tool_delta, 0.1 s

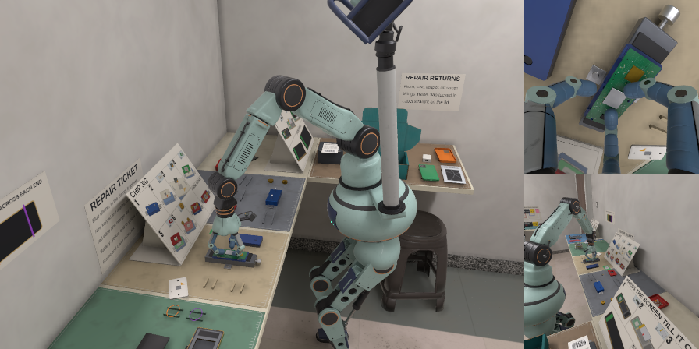R -138 864 1137, 2 100 -1, -22 -1 -98, 36, tips 0 -29 140, 22 12 137, -21 11 136. Base. Camera 897, -1 45 89, 100 3 0

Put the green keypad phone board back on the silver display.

R500500494500500500547t500480507i524515511m477514510 B500500500
